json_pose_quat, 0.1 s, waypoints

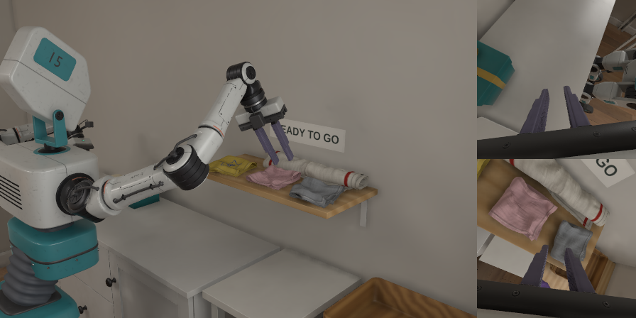R 491 -511 448, 40 -22 -89, 33 -87 36, 34. L 389 377 207, 5 -53 -85, -82 -50 26, 30. Base. Camera -529 -1360 839, 68 68 -29, 71 -71 -1
{"right": {"position": [0.491, -0.511, 0.448], "rotation": [0.152, 0.951, 0.204, 0.176], "gripper": 0.034}, "left": {"position": [0.389, 0.377, 0.207], "rotation": [0.231, 0.854, -0.440, 0.150], "gripper": 0.030}, "base": [0.000, 0.000, 0.000]}

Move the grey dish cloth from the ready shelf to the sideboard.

{"right": {"position": [0.491, -0.534, 0.442], "rotation": [0.162, 0.926, 0.308, 0.147]}, "left": {"position": [0.389, 0.377, 0.206]}}
